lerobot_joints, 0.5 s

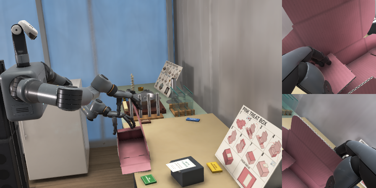R joints 71 63 -80 129 33 -69 86, 556 -52 1032, 17 3 -98, 97 16 17, 96, tips 17 -11 122, 28 100 125, 6 105 125, -18 105 121. L joints 23 60 -64 114 -19 -33 98, 532 94 865, 29 -33 -90, -92 16 -36, 96, tips 16 18 118, 28 -95 126, 6 -105 125, -18 -105 121. Torso joints 682. Base. Camera 432 -1597 1562, 12 95 -28, 99 -14 -6
{"right_j1.pos": 71.5, "right_j2.pos": 63.3, "right_j3.pos": -79.6, "right_j4.pos": 129.0, "right_j5.pos": 32.7, "right_j6.pos": -68.9, "right_j7.pos": 86.0, "right_grip.pos": 100, "right_thumb_x.pos": 17.3, "right_thumb_y.pos": -11.2, "right_thumb_z.pos": 122.5, "right_index_x.pos": 28.5, "right_index_y.pos": 100.2, "right_index_z.pos": 125.4, "right_middle_x.pos": 5.6, "right_middle_y.pos": 105.3, "right_middle_z.pos": 124.7, "right_ring_x.pos": -17.8, "right_ring_y.pos": 104.7, "right_ring_z.pos": 121.1, "left_j1.pos": 22.6, "left_j2.pos": 60.3, "left_j3.pos": -64.2, "left_j4.pos": 114.0, "left_j5.pos": -18.7, "left_j6.pos": -33.4, "left_j7.pos": 98.4, "left_grip.pos": 100, "left_thumb_x.pos": 15.9, "left_thumb_y.pos": 18.3, "left_thumb_z.pos": 118.3, "left_index_x.pos": 28.0, "left_index_y.pos": -95.5, "left_index_z.pos": 125.8, "left_middle_x.pos": 5.6, "left_middle_y.pos": -105.2, "left_middle_z.pos": 124.6, "left_ring_x.pos": -17.8, "left_ring_y.pos": -105.1, "left_ring_z.pos": 120.8, "t1.pos": 682.2, "forward.pos": 0.0, "left.pos": 0.0, "turn_left.pos": 0.0}

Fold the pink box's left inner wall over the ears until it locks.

{"right_j1.pos": 71.0, "right_j2.pos": 64.0, "right_j3.pos": -79.4, "right_j4.pos": 131.3, "right_j5.pos": 32.8, "right_j6.pos": -69.9, "right_j7.pos": 86.3, "right_grip.pos": 100, "right_thumb_x.pos": 17.2, "right_thumb_y.pos": -11.2, "right_thumb_z.pos": 122.7, "right_index_x.pos": 29.1, "right_index_y.pos": 106.0, "right_index_z.pos": 123.5, "right_middle_x.pos": 5.6, "right_middle_y.pos": 105.4, "right_middle_z.pos": 124.4, "right_ring_x.pos": -18.0, "right_ring_y.pos": 104.8, "right_ring_z.pos": 121.1, "left_j1.pos": 22.5, "left_j2.pos": 60.2, "left_j3.pos": -64.3, "left_j4.pos": 113.6, "left_j5.pos": -18.7, "left_j6.pos": -33.4, "left_j7.pos": 98.4, "left_grip.pos": 100, "left_thumb_x.pos": 16.1, "left_thumb_y.pos": 16.0, "left_thumb_z.pos": 119.1, "left_index_x.pos": 27.5, "left_index_y.pos": -91.8, "left_index_z.pos": 126.7, "left_middle_x.pos": 5.6, "left_middle_y.pos": -104.9, "left_middle_z.pos": 124.8, "left_ring_x.pos": -18.0, "left_ring_y.pos": -105.8, "left_ring_z.pos": 120.6, "t1.pos": 682.3, "forward.pos": 0.0, "left.pos": 0.0, "turn_left.pos": 0.0}
